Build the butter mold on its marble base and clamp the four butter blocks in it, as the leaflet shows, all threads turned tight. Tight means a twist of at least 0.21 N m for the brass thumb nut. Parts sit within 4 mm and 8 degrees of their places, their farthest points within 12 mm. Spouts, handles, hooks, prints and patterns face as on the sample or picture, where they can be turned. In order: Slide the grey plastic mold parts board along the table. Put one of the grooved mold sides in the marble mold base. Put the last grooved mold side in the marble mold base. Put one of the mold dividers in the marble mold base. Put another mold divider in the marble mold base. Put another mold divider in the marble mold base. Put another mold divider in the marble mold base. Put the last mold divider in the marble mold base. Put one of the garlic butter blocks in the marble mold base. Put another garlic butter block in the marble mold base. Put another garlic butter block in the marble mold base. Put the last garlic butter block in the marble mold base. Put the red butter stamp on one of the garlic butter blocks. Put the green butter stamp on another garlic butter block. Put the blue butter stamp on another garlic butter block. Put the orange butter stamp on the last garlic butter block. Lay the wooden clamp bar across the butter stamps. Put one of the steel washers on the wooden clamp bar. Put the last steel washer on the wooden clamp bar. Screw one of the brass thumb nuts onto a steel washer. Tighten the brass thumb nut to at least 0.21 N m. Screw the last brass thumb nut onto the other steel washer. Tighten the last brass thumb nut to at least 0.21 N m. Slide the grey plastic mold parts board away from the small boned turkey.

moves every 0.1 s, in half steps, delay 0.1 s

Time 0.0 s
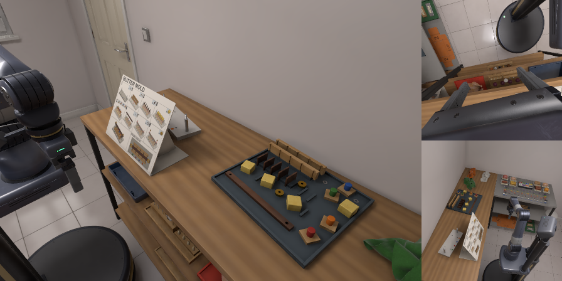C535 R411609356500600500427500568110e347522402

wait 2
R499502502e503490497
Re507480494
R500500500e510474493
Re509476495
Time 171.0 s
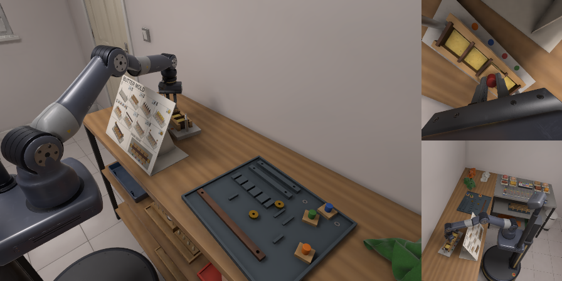C535 R451646525500600500400500499020e414565452

R501508498
R499506497
R499506497
R499506497
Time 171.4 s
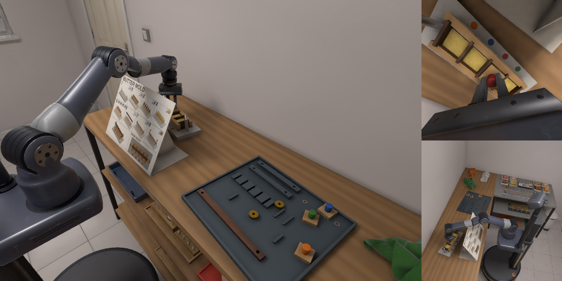C535 R451648525500600500400500499020e415566452

R501504496
hold
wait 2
R499498497
hold
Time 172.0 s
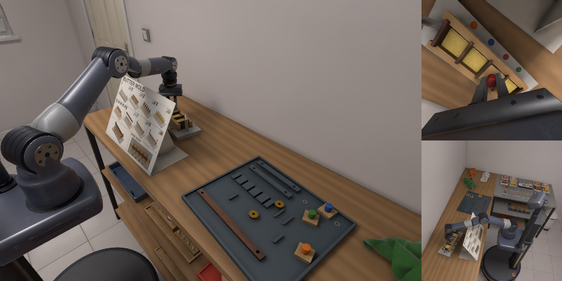C535 R451649525500600500400500499020e415566452

hold
R499500497
hold
hold
R499500497500500500513
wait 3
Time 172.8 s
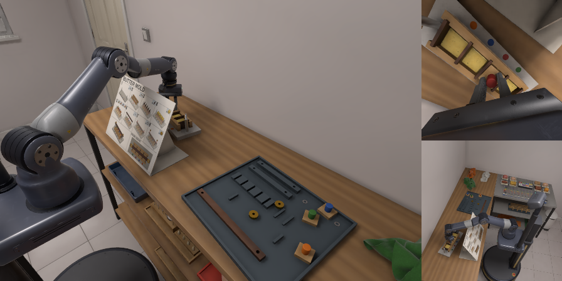C535 R451649525500600500400500499030e415566453

R501486498
R501470496
R506446487
R516422476
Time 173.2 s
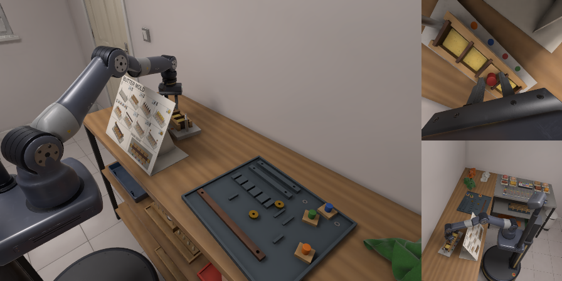C535 R451646525500600500400500499033e414565452

R532414454
R551422430
R563442411500502500500
R573460402
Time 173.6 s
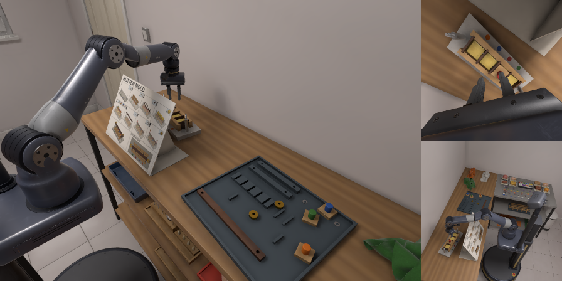C535 R458630516500600500400500499033e416554444

R576478399
R575492401
R577502397
R575508396
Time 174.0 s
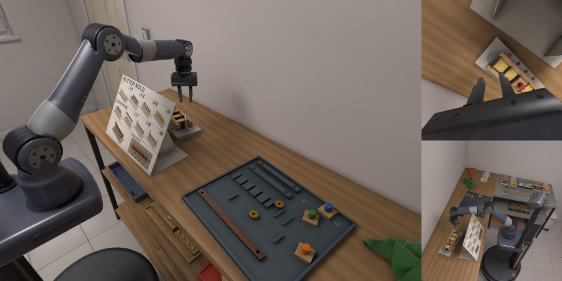C535 R476625492500600500400500500033e424544429

R574512398500502500500
R573516400
R576520399
R577522397
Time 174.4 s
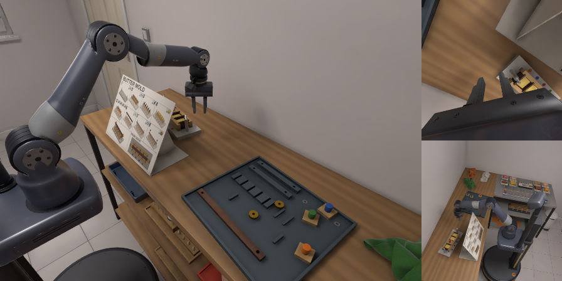C535 R491628473500600500400500500033e429543421

R577522397
R573522400
R573522400
R573524400
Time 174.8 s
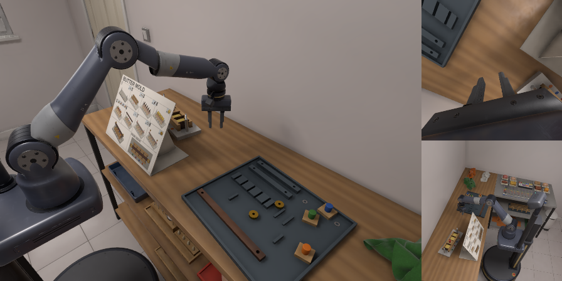C535 R508633451500600500400500500033e439545412

R573526400
R573528400498502499500
R573528402
R573532400
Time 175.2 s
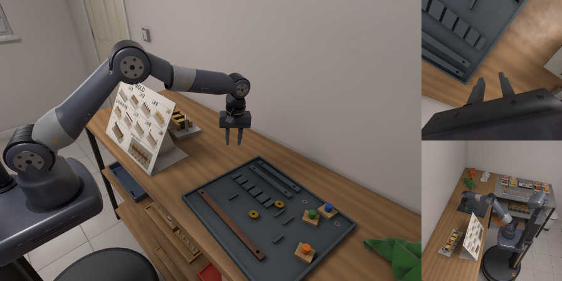C535 R524639430499600500400499501033e449553403

R567536406
R559538418
R543536441
R525534462
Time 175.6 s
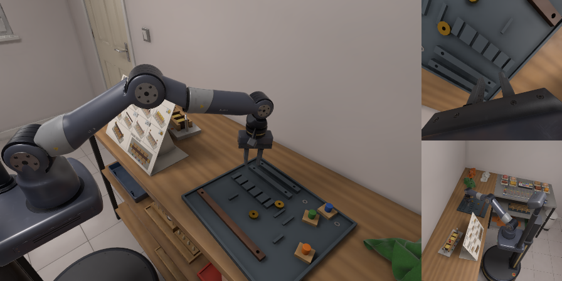C535 R540648408499600500400499501033e461570393

R510522482
R502508494
R498500499501500498500
hold
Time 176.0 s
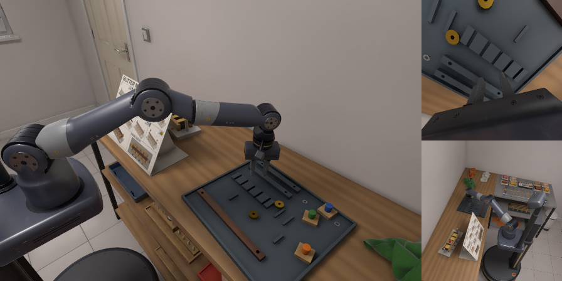C535 R543652405500600500400500501033e462573392

hold
B500497500
B500487500
B500473500
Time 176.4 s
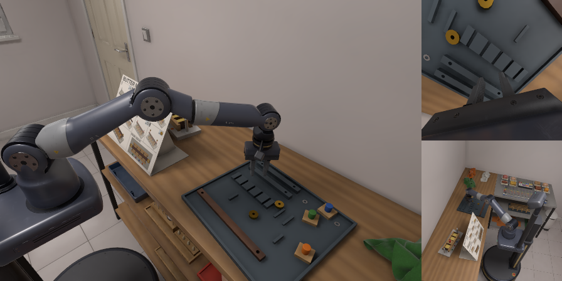C535 R543652404500600500400500501033e463573390

B500460500
B500450501
B500444501
B500441500
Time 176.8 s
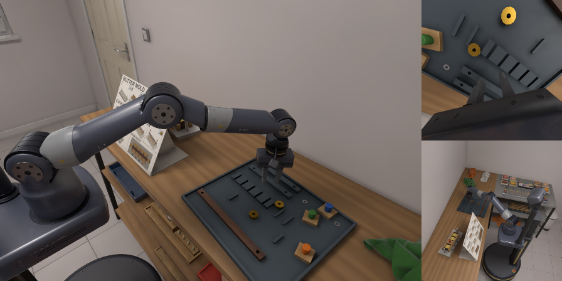C535 R554652393500600500400500501033e473572379

B500441500
B500443500
B500450500
B500460500
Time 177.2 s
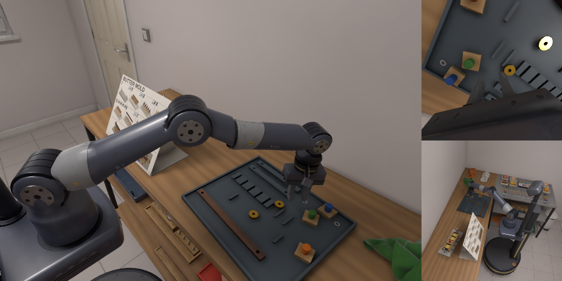C535 R573652371500600500400500501033e493573356

B500472501
B500486501
hold
hold
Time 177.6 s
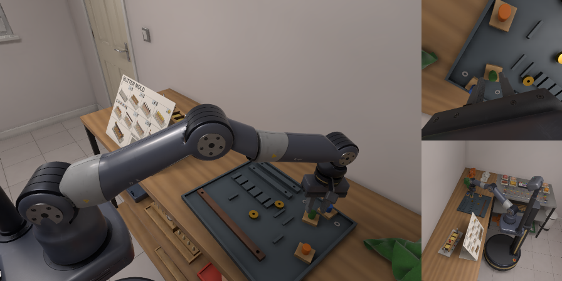C535 R580652364500600500400500501033e498572351

hold
hold
hold
hold
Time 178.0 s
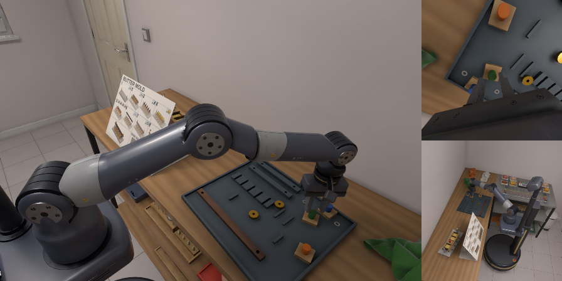C535 R579652364500600500400500501033e498573351

hold
R497506501
R499516504
R499526504
R497530501
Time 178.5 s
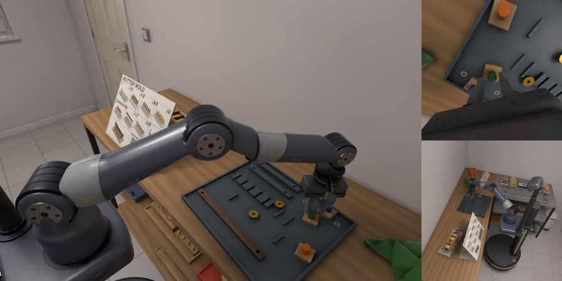C535 R579654365500600500400500501033e499574351

R498524499
R498516499
hold
hold
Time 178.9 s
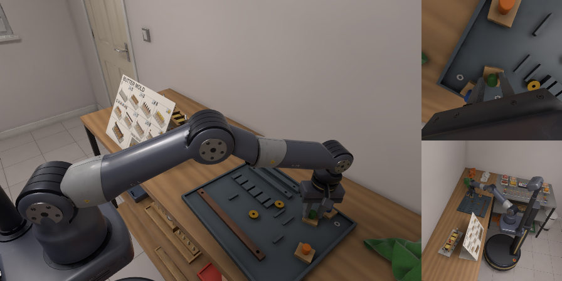C535 R579660365500600500400500501033e500576351

hold
hold
hold
R496498501
hold
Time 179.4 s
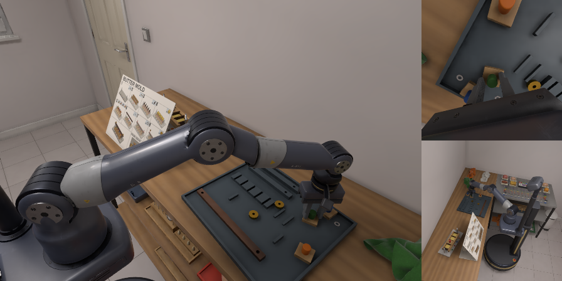C535 R579660365500600500400500501033e500576351

hold
hold
R498498499500502500481
hold
R498498499500500500500
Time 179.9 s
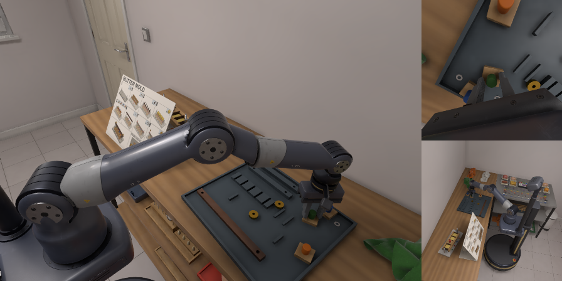C535 R579660365500600500400500501033e499576352

hold
hold
hold
R495490503
R491476508500500500490
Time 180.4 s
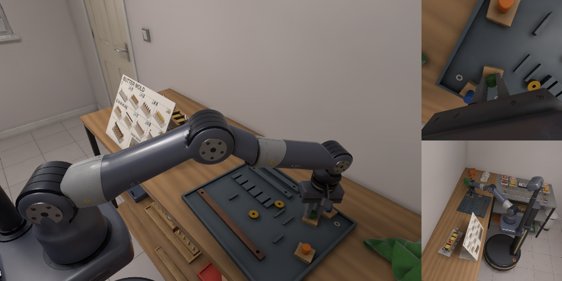C535 R579660365500600500400500501021e499576352

R479462525
R462456550500502500500
R444456572500506500500
R433458587500510500500
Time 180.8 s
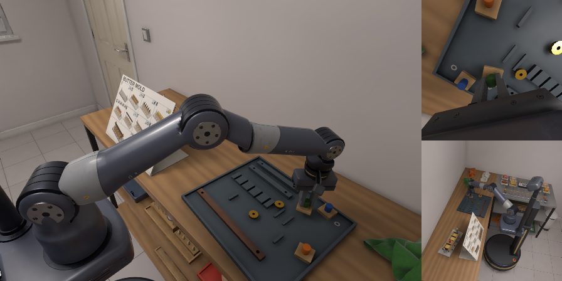C535 R573652373500600500400500503020e496568354

R428462594500512500500
R428466594500512500500
R426470593500512500500
R426470595500514500500
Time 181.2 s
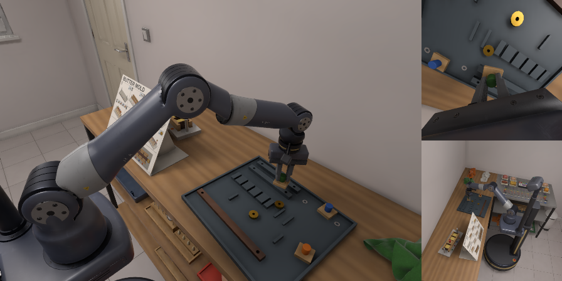C535 R558644394501600499401501512020e486555364

R425472597502514501500
R425474597502514501500
R426476595499514502500
R426474595499512502500
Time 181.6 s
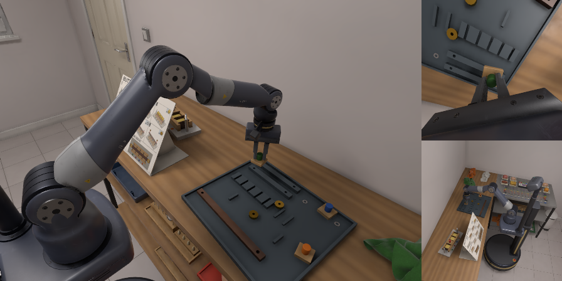C535 R542639415501600499403501522020e476548373

R426476593502512501500
R426476593502514501500
R426476593500514500500
R425478597500514500500
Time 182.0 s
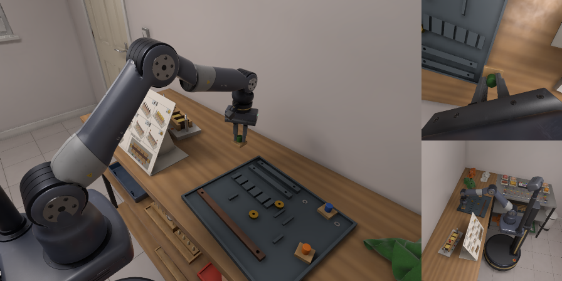C535 R526634436500600499405501532020e468546382

R426480593502512501500
R426480593502512501500
R426480595500512500500
R428484596500512500500
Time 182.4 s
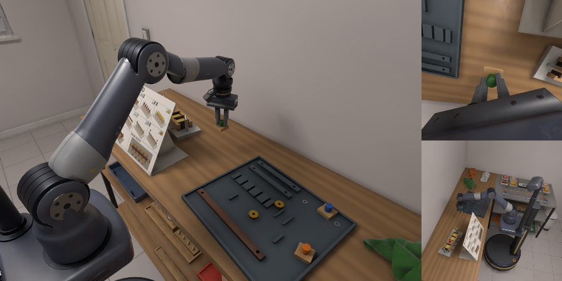C535 R508629460501600499409501542020e458549395

R429486592502512501500
R435492581502508501500
R452500562
R469508540
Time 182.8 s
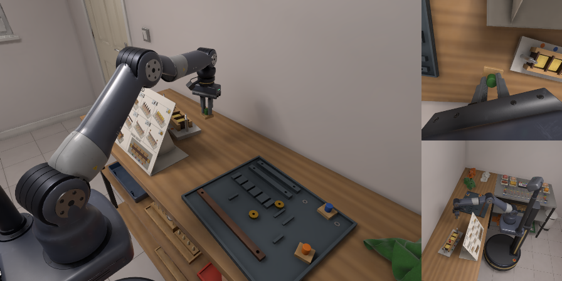C535 R495628477501600499412501548020e453555403

R483508520
R494502504
hold
hold
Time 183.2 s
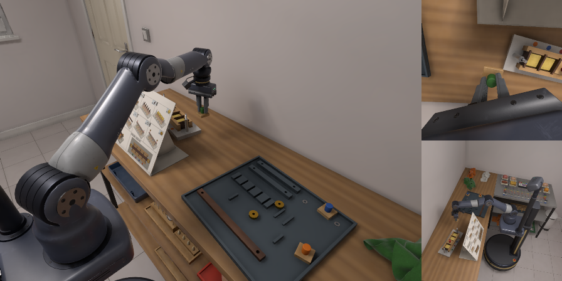C535 R492629481500600500412501548020e452559407

hold
hold
R501498496
R502498494
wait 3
B500503500
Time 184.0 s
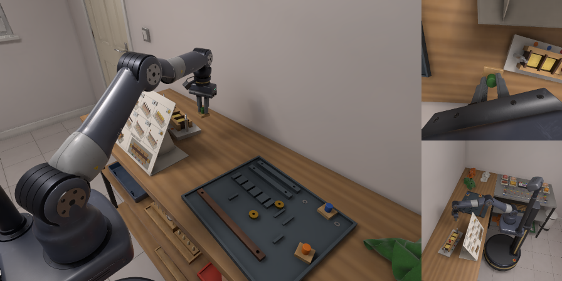C535 R492629481500600500412501547020e452559407

B500511500
B500523500
B500535500
B500545500
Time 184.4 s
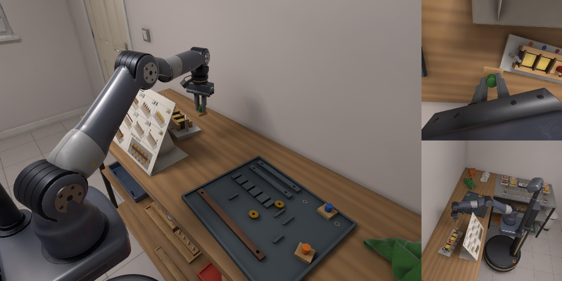C535 R488629485500600500412500548020e449559411

B500554499
B500559499
B500563500
B500565500
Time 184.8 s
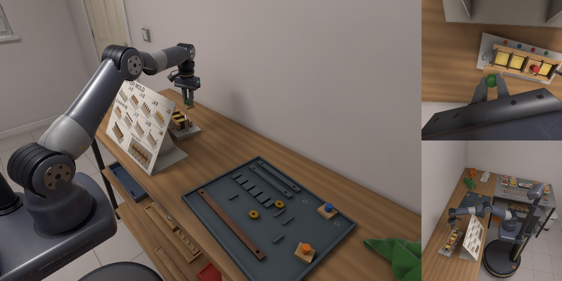C535 R469629506500600500412500548020e429559433

B500562500
B500559500
B500553499
B500547499
